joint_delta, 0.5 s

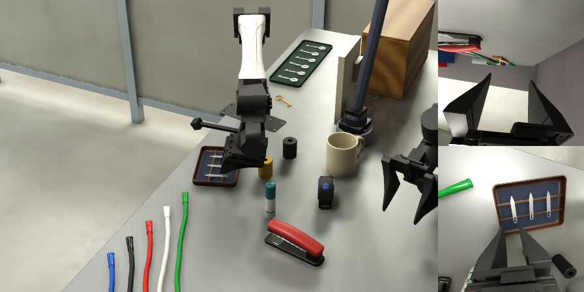R joints 35 21 98 71 101 -87, 360 -183 54, -3 -26 -96, -84 -52 17, 28. L joints -1 -42 154 5 85 -7, 352 295 120, 89 -8 -44, 12 99 7, 75. Camera 1545 735 1162, -65 -51 -57, -60 80 -4

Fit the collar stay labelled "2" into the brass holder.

R505493526480516460500
